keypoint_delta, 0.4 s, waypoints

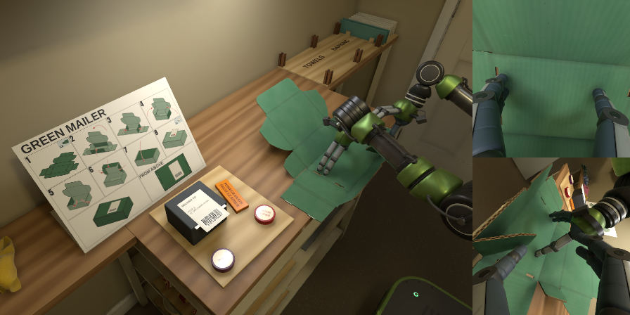R 443 625 792, -81 45 -37, -49 -87 1, 76, tips 0 -47 145, 12 46 147, -12 46 147. L 329 703 759, -11 99 8, 66 1 75, 126, tips 0 76 145, 12 -74 147, -12 -75 146. Base. Camera 720, 1 68 73, 100 -1 0

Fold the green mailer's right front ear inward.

R524493508498515543485520592t500499500i500500500m500500500 L501513498494500494504501508t500499500m500509504 B500500500
